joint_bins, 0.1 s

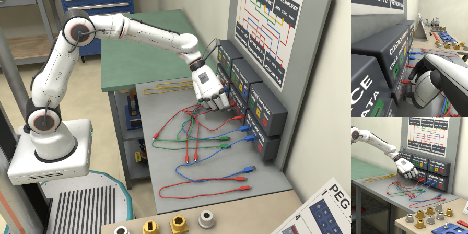R joints -12 27 89 -74 70 126, 774 -23 57, 54 -4 -84, -8 -100 0, 4, tips 24 48 155, 25 86 157, 9 61 105, -14 58 91, -31 56 82. Torso joints 320. Base. Camera 428 -953 775, 11 78 -62, 99 -16 -3

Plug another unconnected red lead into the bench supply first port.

128 123 134 128 128 128 9 128 128 128 128 128 128 128 128 128 128 128 129 128 128 128 128 128 128 128
